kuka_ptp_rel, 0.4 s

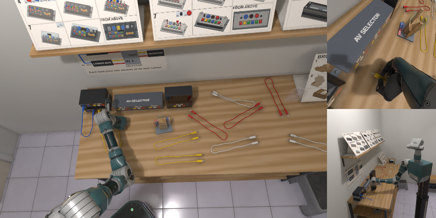R joints 11 21 18 84 1 -96 114, 471 -455 29, 42 18 -89, -57 -71 -42, 0, tips 18 35 106, 19 56 108, 7 45 63, -10 43 56, -22 42 51. Torso joints 856. Base. Camera -166 -430 1276, 37 -21 -91, -66 -75 -10

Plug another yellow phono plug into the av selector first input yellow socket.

PTP_REL {A1 5.20, A2 1.98, A3 -1.81, A4 -8.72, A5 0.13, A6 3.78, A7 -0.89}
GRIP(0.0)
SET_thumb({thumb_x 0.1, thumb_y 2.9, thumb_z -2.0})
SET_index({index_x 1.1, index_y -2.4, index_z -1.5})
